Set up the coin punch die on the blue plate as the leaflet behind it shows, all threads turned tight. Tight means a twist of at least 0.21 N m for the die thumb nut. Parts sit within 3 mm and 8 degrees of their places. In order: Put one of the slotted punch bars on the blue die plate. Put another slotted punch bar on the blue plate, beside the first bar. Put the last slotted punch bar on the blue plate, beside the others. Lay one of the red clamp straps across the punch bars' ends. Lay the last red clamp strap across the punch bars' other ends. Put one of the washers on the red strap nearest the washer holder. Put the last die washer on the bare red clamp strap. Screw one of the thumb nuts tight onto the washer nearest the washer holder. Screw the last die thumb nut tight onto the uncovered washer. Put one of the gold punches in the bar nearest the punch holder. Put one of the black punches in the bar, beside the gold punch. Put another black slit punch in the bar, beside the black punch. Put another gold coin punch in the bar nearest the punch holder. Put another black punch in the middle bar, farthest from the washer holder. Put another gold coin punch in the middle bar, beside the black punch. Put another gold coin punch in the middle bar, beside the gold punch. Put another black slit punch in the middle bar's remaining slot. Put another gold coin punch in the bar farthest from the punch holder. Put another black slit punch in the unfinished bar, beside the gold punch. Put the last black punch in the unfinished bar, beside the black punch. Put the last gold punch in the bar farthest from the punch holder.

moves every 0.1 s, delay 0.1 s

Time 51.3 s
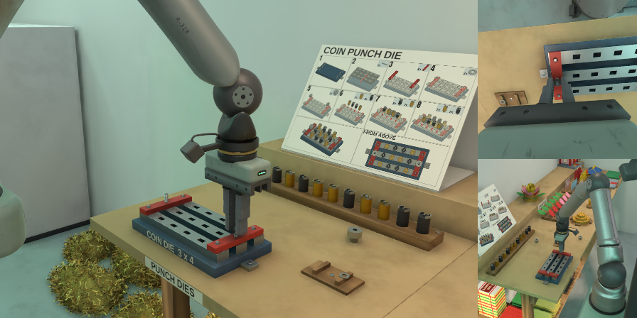C517 R499586432500600500431500572015e439461421

R500505500
R500504500
hold
R500500500
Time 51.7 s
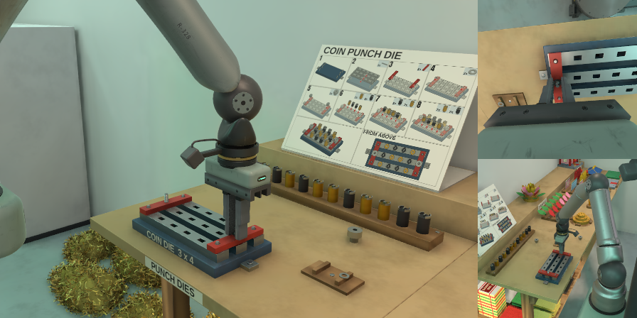C517 R499588432500600500431500572015e440462420

hold
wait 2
R500500500500500500510
R500500500500500500508
hold
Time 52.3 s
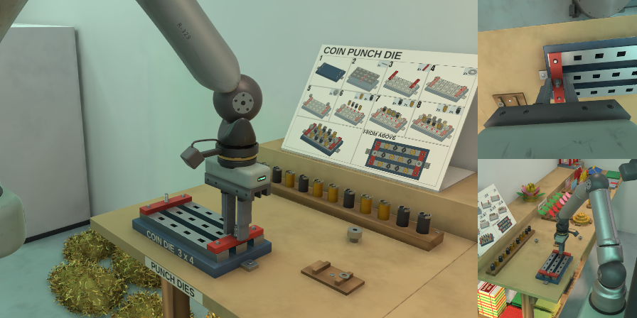C517 R499588432500600500431500572024e440462420

hold
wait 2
R500489500
R501479499
R507478497
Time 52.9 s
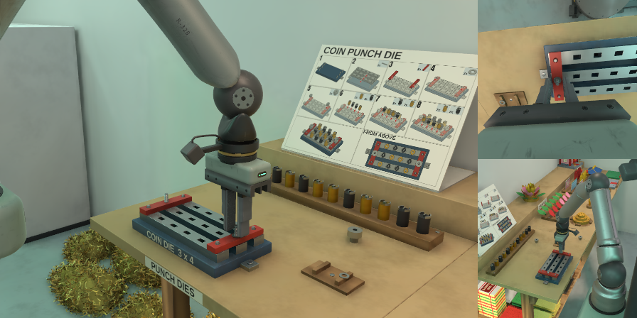C517 R500585432500600500431500572023e439461421

R516482494
R529489488
R539496483
R544502481
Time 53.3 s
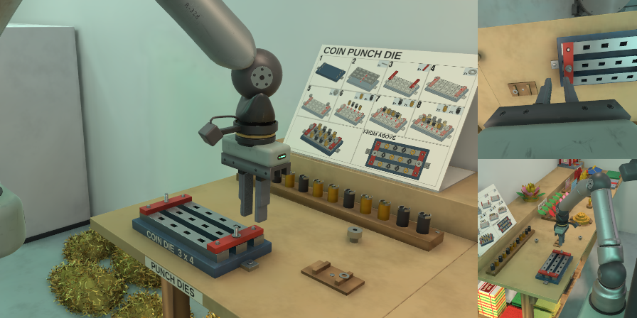C517 R506578429500600500431500572023e438461419

R545505481
R545508481
R543511481
R539512483
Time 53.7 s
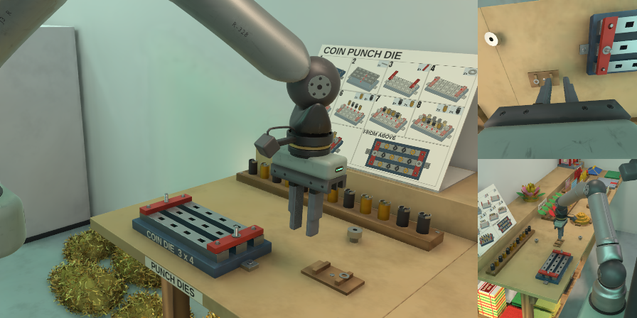C517 R529581420500600500431500572023e450474416

R534513486
R524513491
R514511494
R506506497
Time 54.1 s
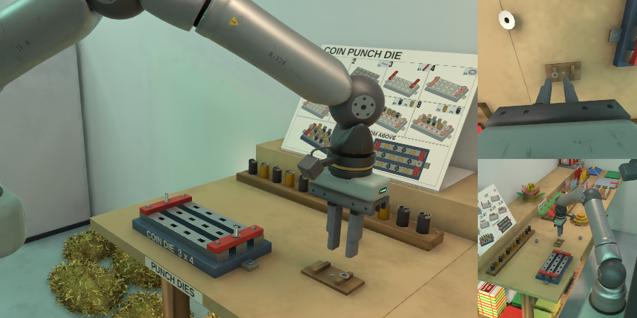C517 R541587415500600500431500572023e460488414

hold
hold
hold
R500507500500500500503
R500515500
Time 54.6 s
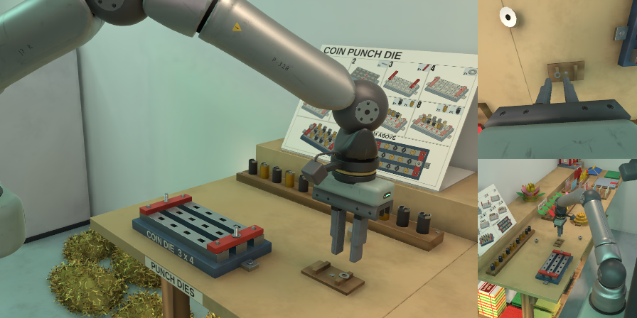C517 R542587415500600500431500572023e461490414

R500519501
R500517501
R500513500
R501509499
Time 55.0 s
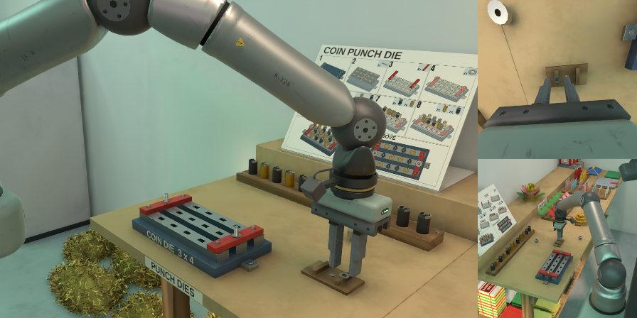C517 R542594415500600500431500572026e462494414

hold
hold
hold
hold
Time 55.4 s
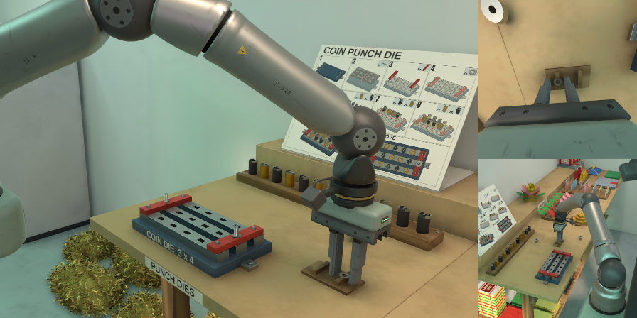C517 R543597415500600500431500572026e463495414

R499500500500500500474
hold
R500500500
hold
R500499500
